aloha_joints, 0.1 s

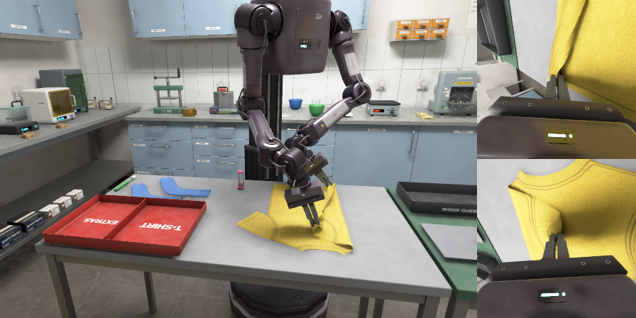R joints -11 -7 28 87 -42 -60 59, 398 -256 28, 28 25 -93, -69 -62 -37, 4. L joints 26 7 -111 78 2 -99 56, 244 22 29, 50 45 -74, -55 -50 -67, 3. Torso joints 931. Base. Camera 903 -929 509, -76 57 -32, 61 79 -2
[0.447, 0.117, -1.941, 1.361, 0.028, -1.733, 0.979, 0.03, -0.194, -0.117, 0.481, 1.521, -0.730, -1.039, 1.024, 0.04, 0.931, 0.000, 0.000, 0.000]

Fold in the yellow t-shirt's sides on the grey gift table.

[0.445, 0.113, -1.941, 1.367, 0.028, -1.744, 0.978, 0.18, -0.198, -0.121, 0.498, 1.529, -0.749, -1.043, 1.027, 0.20, 0.931, 0.000, 0.000, 0.000]
